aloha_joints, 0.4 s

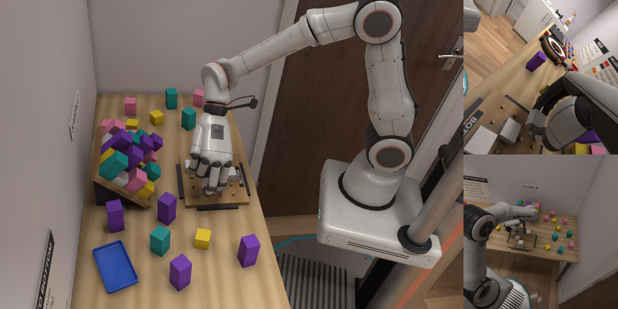R joints 1 18 113 22 77 -161, 510 132 74, 14 8 -99, -35 94 3, 30, tips 21 40 176, 34 91 178, 9 91 177, -15 61 79, -31 59 72. Torso joints 457. Base. Camera 381 932 892, 8 -75 -66, -97 -20 12
[0.017, 0.313, 1.976, 0.390, 1.341, -2.811, 0.22, 0.021, 0.040, 0.176, 0.034, 0.091, 0.178, 0.009, 0.091, 0.177, -0.015, 0.061, 0.079, -0.031, 0.059, 0.072, 0.457, 0.000, 0.000, 0.000]

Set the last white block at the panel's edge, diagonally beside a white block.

[0.014, 0.322, 1.992, 0.412, 1.309, -2.823, 0.11, 0.025, 0.073, 0.166, 0.031, 0.073, 0.172, 0.009, 0.077, 0.172, -0.015, 0.062, 0.079, -0.031, 0.059, 0.072, 0.457, 0.000, 0.000, 0.000]
